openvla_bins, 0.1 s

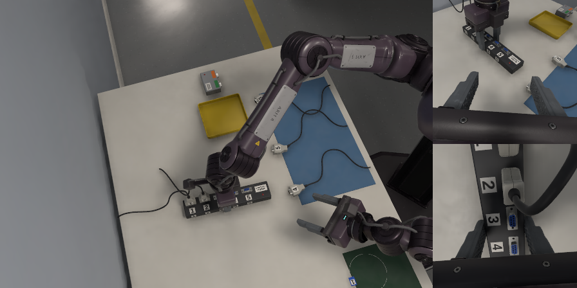R 24 158 1289, 7 46 88, -22 -86 47, 50. L 234 165 1122, -68 -17 71, 55 -75 35, 70. Camera 1236, -7 -46 -88

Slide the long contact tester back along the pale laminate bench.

126 129 128 127 119 110 92 128 128 128 128 128 128 162
